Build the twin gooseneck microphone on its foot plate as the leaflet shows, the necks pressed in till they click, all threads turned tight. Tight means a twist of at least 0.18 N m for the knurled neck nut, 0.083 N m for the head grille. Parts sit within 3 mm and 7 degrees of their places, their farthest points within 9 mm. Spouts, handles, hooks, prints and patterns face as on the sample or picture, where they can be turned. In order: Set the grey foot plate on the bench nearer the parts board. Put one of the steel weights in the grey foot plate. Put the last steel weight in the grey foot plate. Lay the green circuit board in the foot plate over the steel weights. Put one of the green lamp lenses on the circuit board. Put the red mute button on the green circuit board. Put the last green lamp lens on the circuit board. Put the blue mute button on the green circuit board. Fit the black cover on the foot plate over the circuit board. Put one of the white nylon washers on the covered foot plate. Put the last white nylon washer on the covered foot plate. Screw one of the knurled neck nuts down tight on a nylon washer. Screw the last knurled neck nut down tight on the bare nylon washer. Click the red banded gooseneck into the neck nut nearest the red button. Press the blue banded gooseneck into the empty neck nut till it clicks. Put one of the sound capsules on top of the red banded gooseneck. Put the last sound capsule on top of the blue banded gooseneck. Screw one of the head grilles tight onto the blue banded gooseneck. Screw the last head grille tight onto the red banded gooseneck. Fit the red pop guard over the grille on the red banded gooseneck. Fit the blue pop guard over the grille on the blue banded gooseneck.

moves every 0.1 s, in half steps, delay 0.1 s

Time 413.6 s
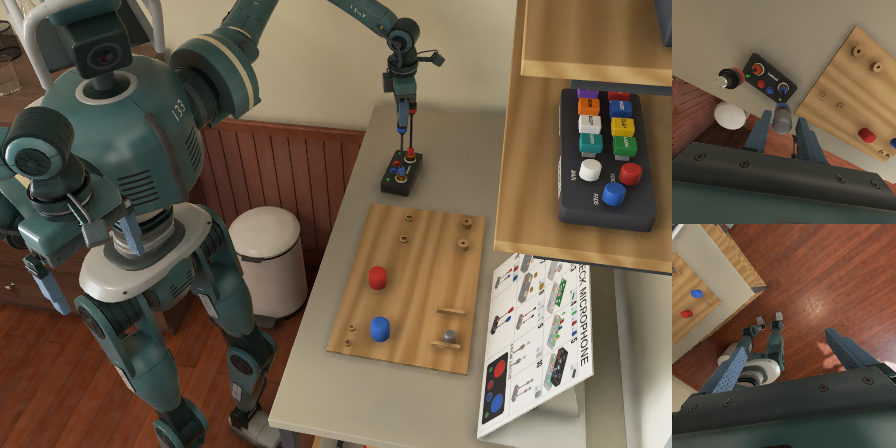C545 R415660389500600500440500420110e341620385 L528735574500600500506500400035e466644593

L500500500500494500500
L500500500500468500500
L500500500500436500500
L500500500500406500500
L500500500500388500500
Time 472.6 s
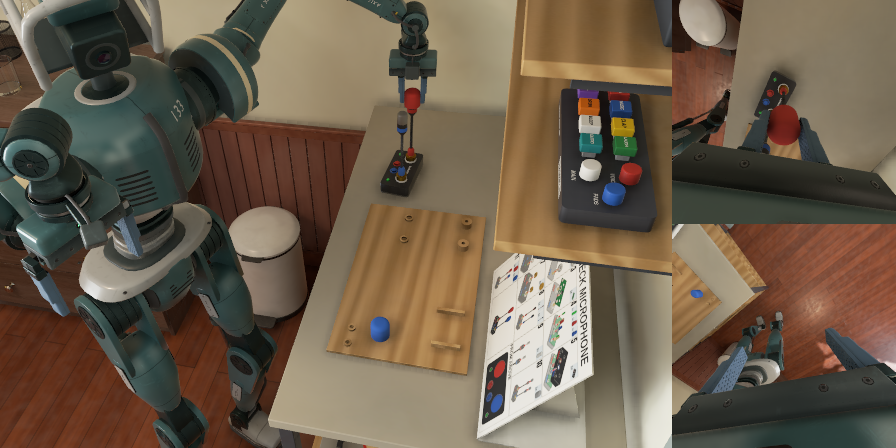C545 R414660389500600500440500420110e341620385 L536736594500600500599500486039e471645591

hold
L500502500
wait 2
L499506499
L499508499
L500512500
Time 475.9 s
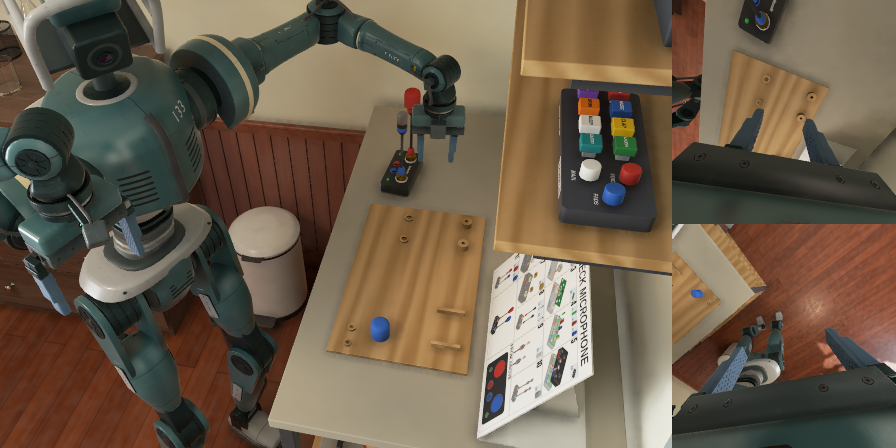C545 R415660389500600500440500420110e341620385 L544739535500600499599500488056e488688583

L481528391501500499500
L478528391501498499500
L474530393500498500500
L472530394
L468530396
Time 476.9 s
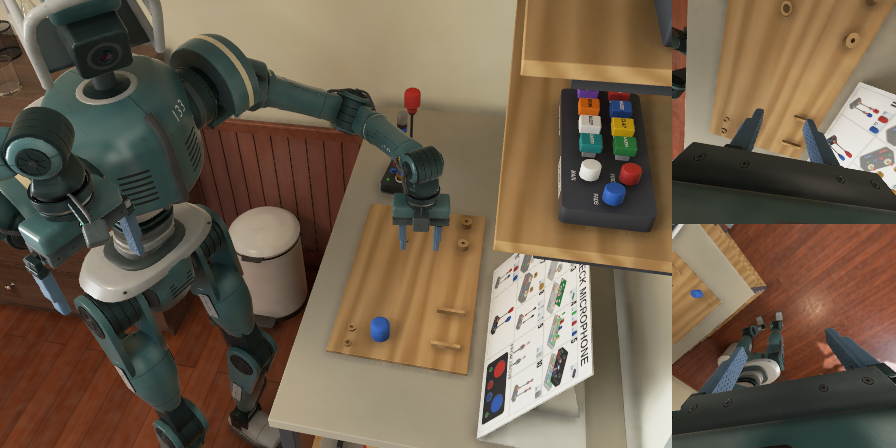C545 R415660389500600500440500420110e341620385 L527755480500600501600500490056e498716546

L436532414497498500500e498520442
L433538420e497518446
L440552433
L450566445
L467564465
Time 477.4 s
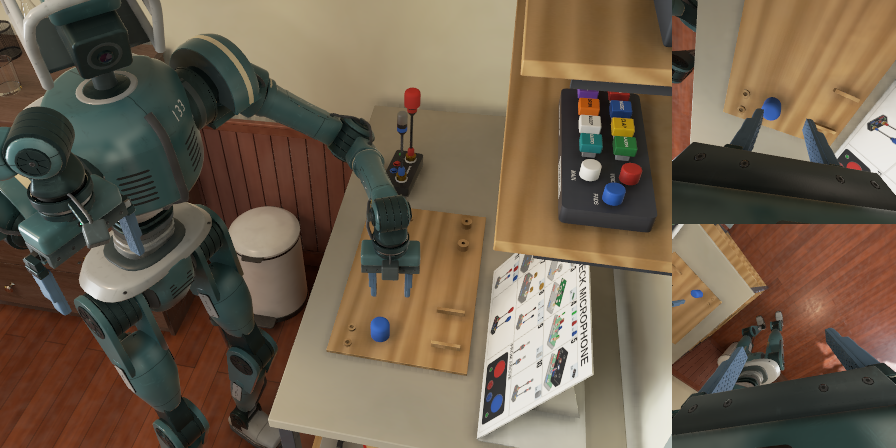C545 R415660389500600500440500420110e341620385 L511766459500600500600500491056e495722532

L484550485500500500500
L496528496
L499512499
L500502500
hold
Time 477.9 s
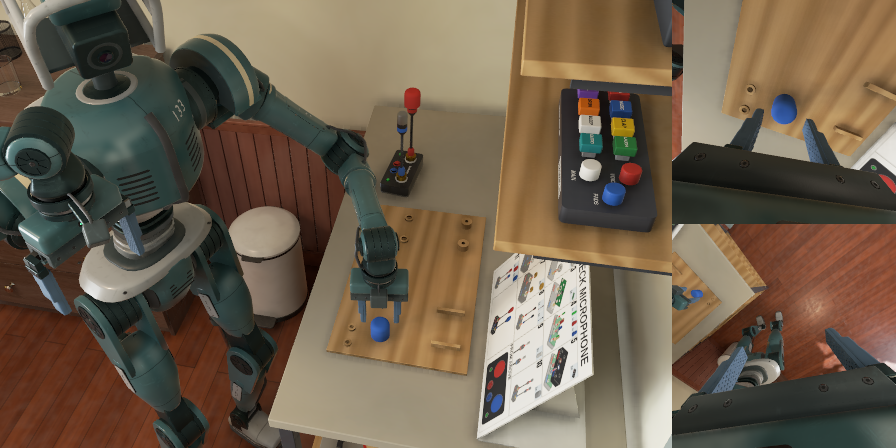C545 R415660389500600500440500420110e341620385 L508775456500600500600500491056e493725530

hold
hold
L501510501
L500524503
L500536503
L500540500
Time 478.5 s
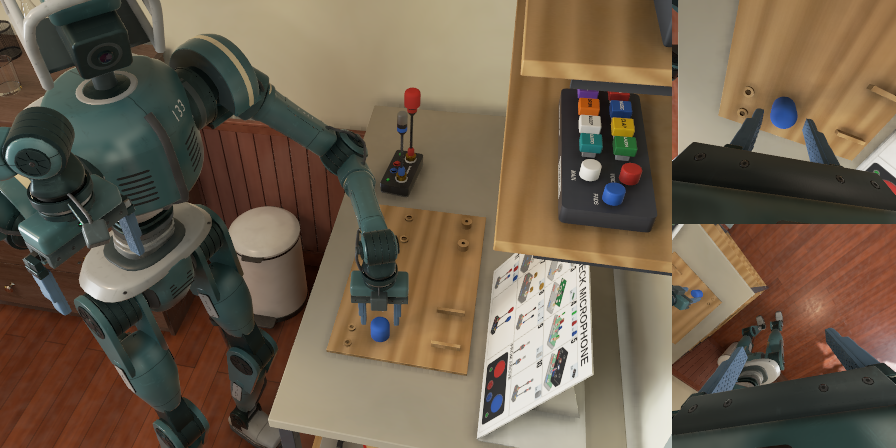C545 R415660389500600500440500420110e341620385 L508779456500600500600500491056e492726530

L500538500
L499530501
L500516500
hold
L500500500
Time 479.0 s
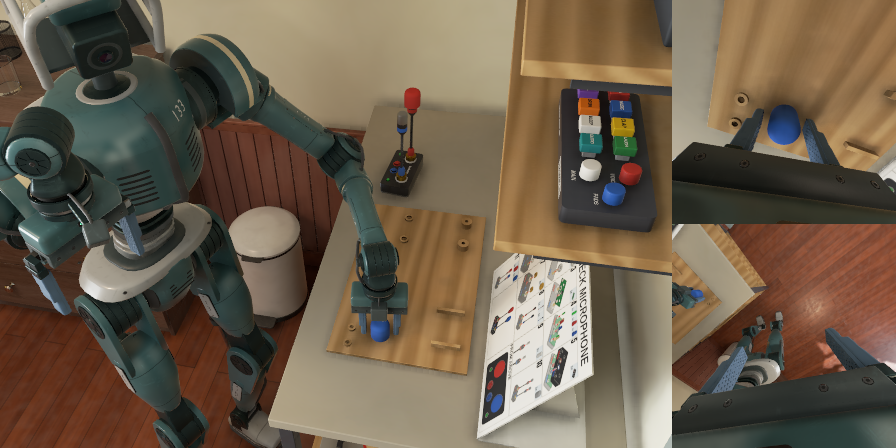C545 R415660389500600500440500420110e341620385 L508785456500600500600500491056e491727530

L500500500500500500475
hold
hold
hold
hold
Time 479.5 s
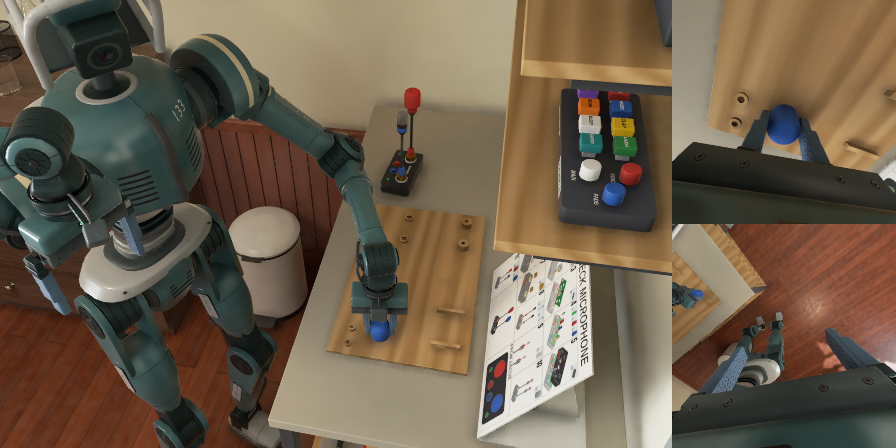C545 R415660389500600500440500420110e341620385 L508785456500600500600500491039e491727530

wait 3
L500482506
L503460514
L509438540e510484538
L512428562
L513426583501502501500
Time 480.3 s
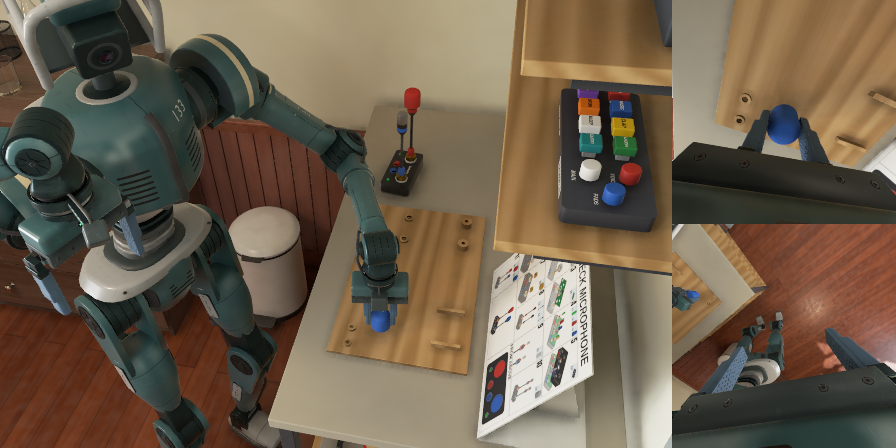C545 R415660389500600500440500420110e341620385 L509776462501600499600499491039e493724538

L515430590501504501500
L516436595
L516438597501502501500
L516442600501502501500
L518444602500502500500
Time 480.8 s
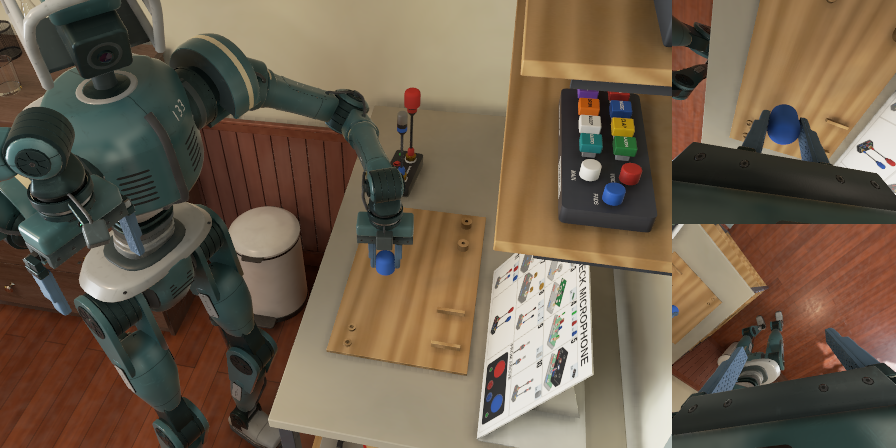C545 R415660389500600500440500420110e341620385 L513758486500600500599500489039e495710562

L519446603500504500500
L519448603
L518450605
L518450605501502501500
L518450605500504500500
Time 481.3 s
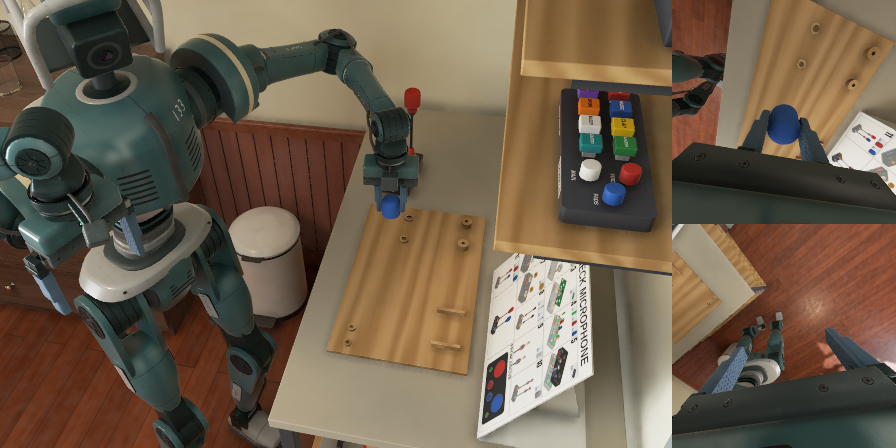C545 R415660389500600500440500420110e341620385 L518744514500600500599500487039e488679585

L519450606
L521452607500502500500
L522452609500502500500
L521456610501502499500
L518458610503504500500
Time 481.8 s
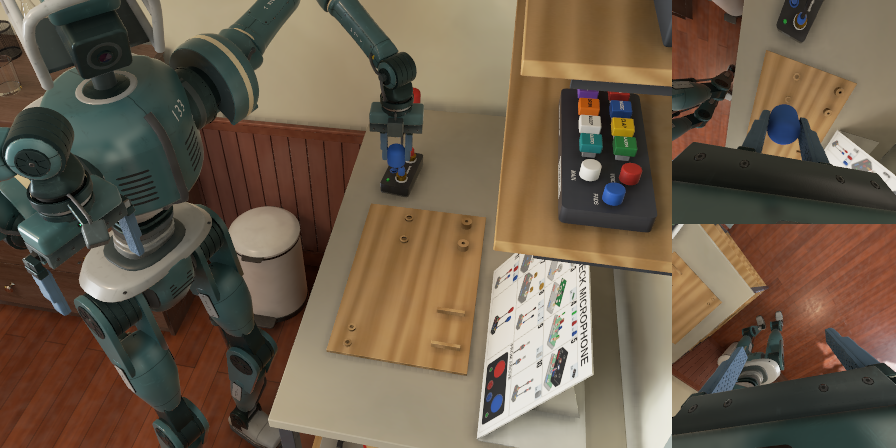C545 R415660389500600500440500420110e341620385 L523732542500600499599500484039e472643589

L518462610
L519468612501504501500
L519478609
L516488603501504499500
L512504576
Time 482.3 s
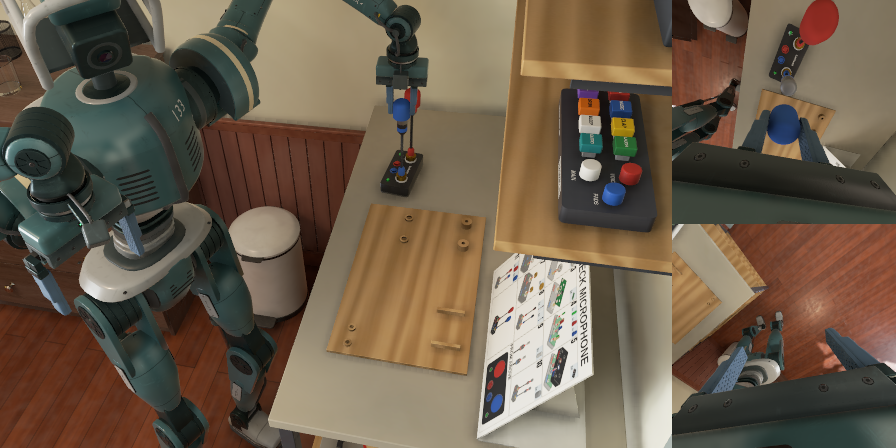C545 R415660389500600500440500420110e341620385 L528723570500600499598500481039e462638592

L507516547
L503516520
hold
hold
L501500499
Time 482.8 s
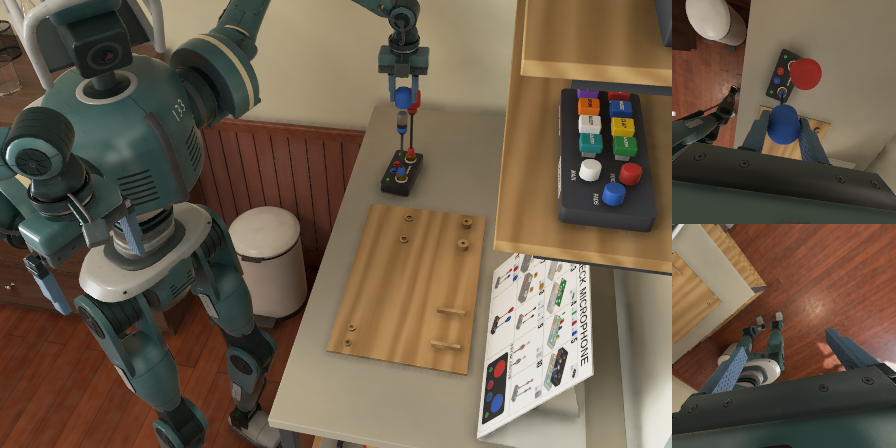C545 R415660389500600500440500420110e341620385 L529726579500600500598500480039e462639592

L501500499
L500500494
L499500490
L497500489
L497502489
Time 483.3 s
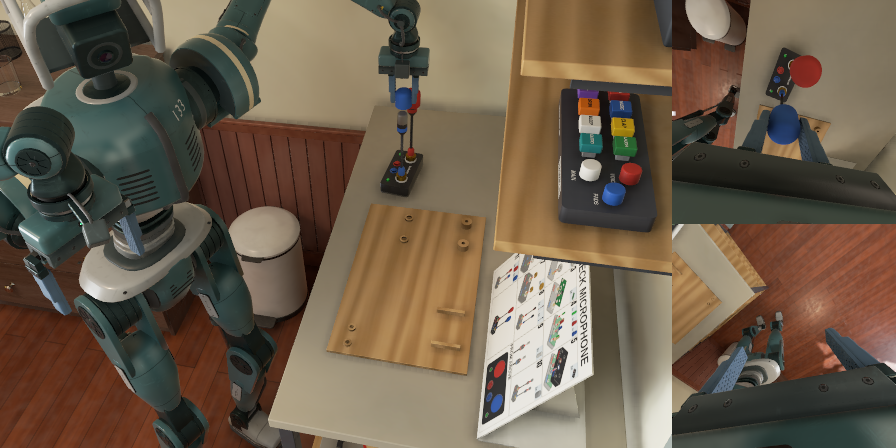C545 R415660389500600500440500420110e341620385 L529726578500600500598500480039e463639592

L497502489
L498500487
L498500487
L497500489
L497504492
